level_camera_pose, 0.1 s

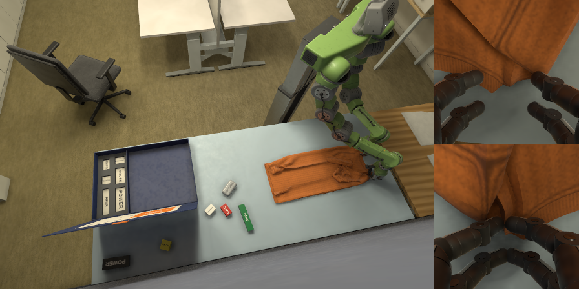R 1041 1440 467, 17 98 -3, 11 2 99, 0, tips 18 -9 144, 18 6 143, -18 5 142, -18 -5 142. L 1004 1426 642, 16 98 7, -33 -1 94, 47, tips 18 31 147, 18 -31 147, -18 -31 147, -18 31 147. Base. Camera 1459, 2 91 42, 100 -2 0
R760860367517598497511502599000t500500500i500500500m500500500r500500500 L751857411516598507467499594047t500500500i500500500m500500500r500500500 B500500500

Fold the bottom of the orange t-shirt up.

Rt500524486i500468479m500470481r500530480 L751857410516598507467498594058t500505500i500494500m500494500r500506500
